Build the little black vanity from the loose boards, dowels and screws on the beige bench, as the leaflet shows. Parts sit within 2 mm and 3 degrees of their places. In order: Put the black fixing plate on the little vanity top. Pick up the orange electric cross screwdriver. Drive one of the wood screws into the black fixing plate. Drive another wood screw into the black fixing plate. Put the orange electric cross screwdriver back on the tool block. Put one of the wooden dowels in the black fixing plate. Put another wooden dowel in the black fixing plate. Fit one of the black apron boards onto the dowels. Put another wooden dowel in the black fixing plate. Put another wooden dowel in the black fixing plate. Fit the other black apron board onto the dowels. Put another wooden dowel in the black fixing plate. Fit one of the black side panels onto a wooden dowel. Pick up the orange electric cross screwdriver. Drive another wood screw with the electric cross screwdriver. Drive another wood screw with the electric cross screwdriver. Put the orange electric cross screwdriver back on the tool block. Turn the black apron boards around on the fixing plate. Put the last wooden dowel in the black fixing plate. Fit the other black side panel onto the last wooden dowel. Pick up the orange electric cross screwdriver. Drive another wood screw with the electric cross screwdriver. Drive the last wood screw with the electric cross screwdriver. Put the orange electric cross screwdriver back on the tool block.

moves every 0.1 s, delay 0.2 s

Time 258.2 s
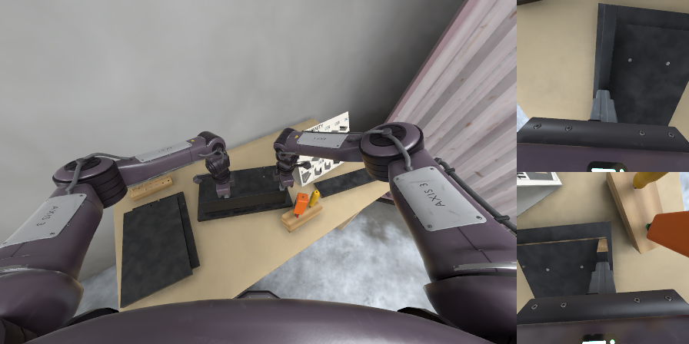C551 R531668363500600500516500401000e567560308 L467666352500600501484499599000e417574301 E500550

L471505494
L485505496
L495505497
hold
L500500499
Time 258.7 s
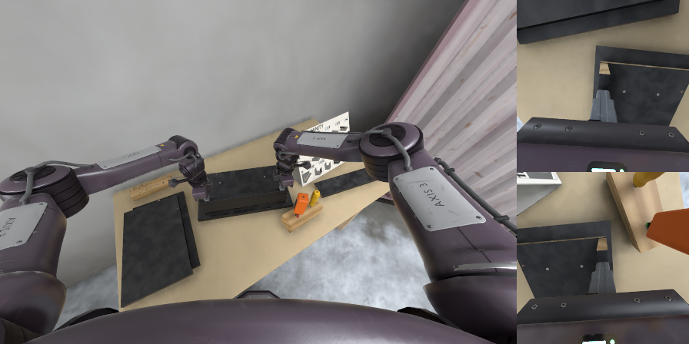C551 R532668363501600500516500401000e568560309 L448668348501600500483500599000e405572294 E500550

hold
hold
hold
hold
L502499499
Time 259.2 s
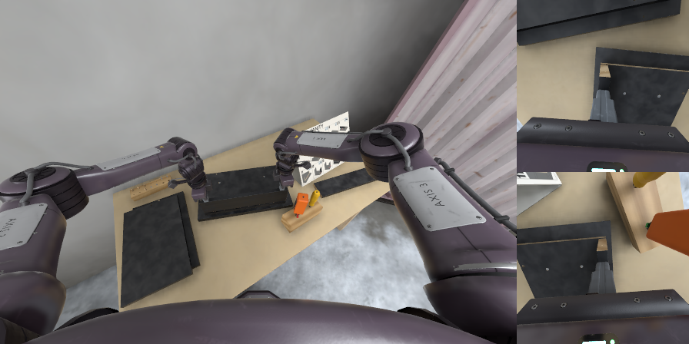C551 R531668363501600500516500401000e568560309 L447668348500600500483500599000e404572294 E500550

hold
hold
L501499499
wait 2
R501501498 L501501499
R501504498 L501504499
R501506498 L501507499
R501509498 L501510499
